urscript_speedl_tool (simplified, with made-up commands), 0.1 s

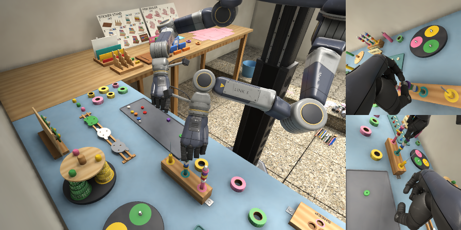R -27 501 677, 0 100 -3, 6 -3 -100, 11, tips 17 28 106, 18 65 108, 7 43 74, -10 40 66, -21 39 60. L 49 501 427, -1 100 -3, 24 3 97, 1, tips 18 -34 106, 19 -57 108, 6 -43 70, -10 -40 62, -21 -39 56. Base. Camera 1444, 0 62 79, 100 0 0

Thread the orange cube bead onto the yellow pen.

right: speedl(in_tool([0.000, 0.000, 0.000, 0.00, 0.00, 0.00]), a=5)
right: rq_move(226)
right: set_thumb([0.000, 0.000, 0.000])
right: set_index([0.000, 0.000, 0.000])
right: set_middle([0.000, 0.000, 0.000])
right: set_ring([0.000, 0.000, 0.000])
right: set_little([0.000, 0.000, 0.000])
left: speedl(in_tool([0.008, 0.000, -0.003, 0.01, 0.04, 1.86]), a=5)
left: rq_move(255)
left: set_thumb([0.000, 0.000, 0.000])
left: set_index([-0.004, 0.021, -0.001])
left: set_middle([0.000, 0.000, -0.016])
left: set_ring([0.001, 0.001, -0.015])
left: set_little([0.000, 0.000, 0.000])
set_base([0.000, 0.000, 0.00])
